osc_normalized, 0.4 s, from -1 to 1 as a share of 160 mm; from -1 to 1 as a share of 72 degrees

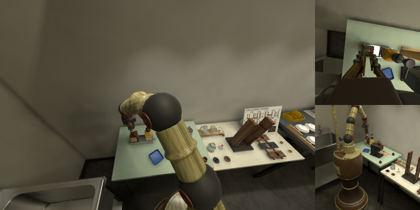R 616 344 1007, 22 3 -98, 22 -97 2, 12. Base. Camera 62 189 1745, 73 -7 -68, -9 -100 0

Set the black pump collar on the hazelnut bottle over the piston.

[-0.001, -0.002, 0.032, 0.000, 0.000, 0.000, 0.67, 0.000, 0.000, 0.000]
